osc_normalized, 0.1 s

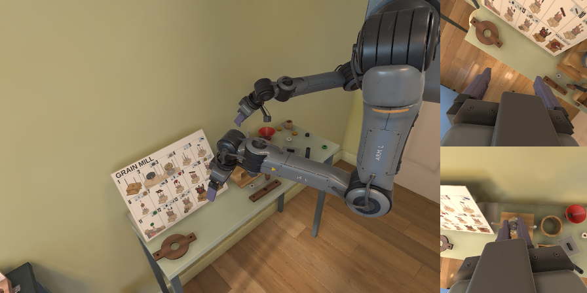R 553 -87 285, 58 -4 -81, -8 -100 0, 18. L 436 271 250, 32 2 -95, 6 -100 0, 94. Base. Camera 24 796 908, 48 -65 -59, -84 -53 -9

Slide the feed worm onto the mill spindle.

[0.008, 0.016, -0.011, 0.000, 0.001, 0.012, 0.82, 0.000, 0.000, 0.000, 0.000, 0.000, 0.000, -0.99, 0.000, 0.000, 0.000]
